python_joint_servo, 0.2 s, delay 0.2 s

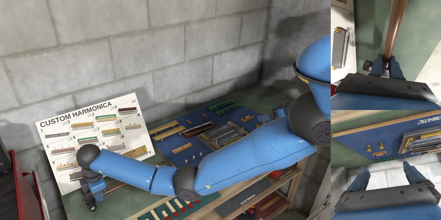R joints 3 -17 137 3 -64 -3, 485 -225 122, 82 0 -57, 0 100 0, 94. L joints 41 40 62 7 -94 51, 559 598 40, 19 0 -98, -98 -1 -19, 23. Torso joints 669. Base. Camera -112 683 757, 74 -43 -51, -53 -85 -5
right.servo_j([0.049, -0.305, 2.389, 0.047, -1.115, -0.050])
right.gripper.move(0.094)
left.servo_j([0.718, 0.699, 1.086, 0.121, -1.641, 0.883])
left.gripper.move(0.023)
torso.move(0.669)
base.move(0.000, 0.000, 0.000)

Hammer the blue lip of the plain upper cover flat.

right.servo_j([0.053, -0.308, 2.390, 0.052, -1.113, -0.054])
left.servo_j([0.722, 0.692, 1.132, 0.124, -1.679, 0.884])
left.gripper.move(0.000)
